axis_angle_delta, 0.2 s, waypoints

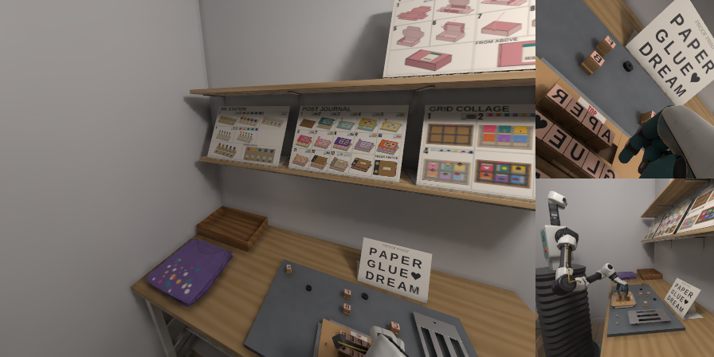R 268 -411 82, -13 -16 -98, 74 -67 2, 16, tips 15 24 124, 15 68 125, 7 43 71, -10 40 62, -22 39 56. Base. Camera 78 -29 757, 90 -24 -37, -26 -96 0

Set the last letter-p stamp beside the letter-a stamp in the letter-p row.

position: -0.1 0.0 1.5; rotation: 0.15 0.99 0.06 0.1; gripper: 1.4; thumb: 0.0 0.2 0.0; index: 0.0 0.0 0.0; middle: 0.0 0.0 0.1; ring: 0.0 0.0 0.2; little: 0.1 0.0 0.1
base: 0.0 0.0 0.0
